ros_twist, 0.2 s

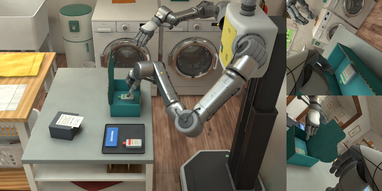R 536 -314 207, 42 10 -90, 59 72 36, 32, tips 15 27 134, 25 75 135, 7 75 135, -11 75 131. L 601 12 110, 42 -1 -91, 2 100 0, 45, tips 12 -9 134, 16 -92 136, 7 -47 80, -11 -44 71. Base. Camera 565 1401 1084, -2 -81 -59, -100 2 0

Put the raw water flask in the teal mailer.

right_twist: {linear: {x: 0.000, y: 0.000, z: 0.000}, angular: {x: 0.00, y: 0.00, z: 0.00}}
right_gripper: {position: 0.032}
right_thumb: {thumb_x: 0.000, thumb_y: 0.000, thumb_z: 0.000}
right_index: {index_x: 0.000, index_y: 0.000, index_z: 0.000}
right_middle: {middle_x: 0.000, middle_y: 0.000, middle_z: 0.000}
right_ring: {ring_x: 0.000, ring_y: 0.000, ring_z: 0.000}
left_twist: {linear: {x: -0.012, y: 0.217, z: 0.064}, angular: {x: 0.00, y: 0.02, z: 0.00}}
left_gripper: {position: 0.045}
left_thumb: {thumb_x: 0.000, thumb_y: 0.000, thumb_z: 0.000}
left_index: {index_x: 0.000, index_y: 0.000, index_z: 0.000}
left_middle: {middle_x: 0.000, middle_y: 0.000, middle_z: 0.000}
left_ring: {ring_x: 0.000, ring_y: 0.000, ring_z: 0.000}
cmd_vel: {linear: {x: 0.000, y: 0.000}, angular: {z: 0.00}}
